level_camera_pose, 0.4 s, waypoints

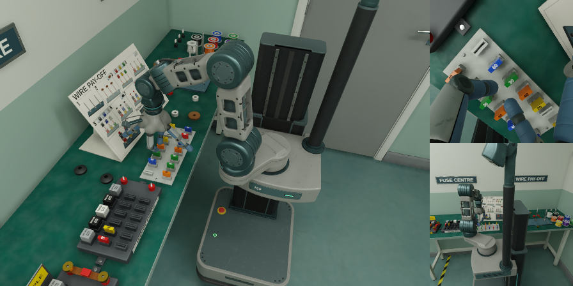R -172 775 775, 0 100 0, 25 0 97, 19, tips 0 -19 158, 124 0 138, 0 19 157, -124 0 138. Base. Camera 869, 3 70 71, 100 -5 0
R457694444500600500525500597019t500500500i500500500m500500500r500500500 B500500500

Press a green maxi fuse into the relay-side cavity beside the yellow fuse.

R458694447500600500525500597020t500501499r500500499
